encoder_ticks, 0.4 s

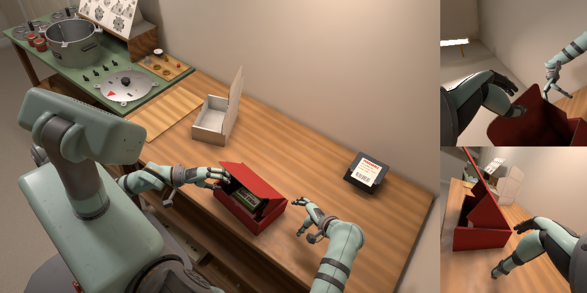R joints 32 44 -16 83 117 -82 -7, 502 -218 108, -15 41 -90, 65 73 23, 81, tips 13 -11 103, 18 89 104, 4 90 106. L joints 4 16 -38 138 14 -38 18, 354 -23 225, 62 -58 -53, -37 38 -85, 32, tips 13 -17 105, 18 -62 105, 4 -62 105. Torso joints 323. Base. Camera -45 -400 1005, 47 47 -75, 73 -68 4
2408,2544,1868,2996,3381,1115,1963,81,13,-11,103,18,89,104,4,90,106,2088,2235,1616,3619,2211,1616,2255,32,13,-17,105,18,-62,105,4,-62,105,323,0,0,2048

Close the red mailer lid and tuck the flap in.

2535,2458,1800,2702,3506,1030,2039,81,13,-11,103,18,89,105,4,89,105,2062,2087,1616,3546,2201,1647,2315,33,13,-17,105,18,-62,105,3,-62,105,323,0,0,2048
